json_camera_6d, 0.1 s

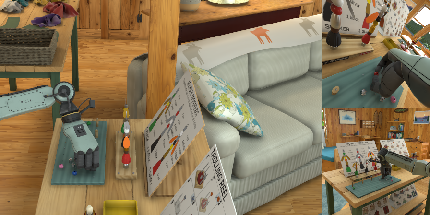R -248 202 1727, -5 89 46, 56 40 -72, 3, tips 22 39 129, 24 70 131, 8 52 89, -13 48 79. Camera 1865, 5 -89 -45
{"arm": {"position": [-0.248, 0.202, 1.727], "rotation": [0.826, -0.217, 0.520, 0.560, 0.404, -0.723], "gripper": 0.003, "thumb": [0.022, 0.039, 0.129], "index": [0.024, 0.070, 0.131], "middle": [0.008, 0.052, 0.089], "ring": [-0.013, 0.048, 0.079]}}

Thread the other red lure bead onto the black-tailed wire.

{"arm": {"position": [-0.248, 0.202, 1.727], "rotation": [0.826, -0.216, 0.520, 0.561, 0.404, -0.723], "gripper": 0.003, "thumb": [0.022, 0.039, 0.128], "index": [0.024, 0.068, 0.130], "middle": [0.008, 0.052, 0.089], "ring": [-0.013, 0.048, 0.078]}}
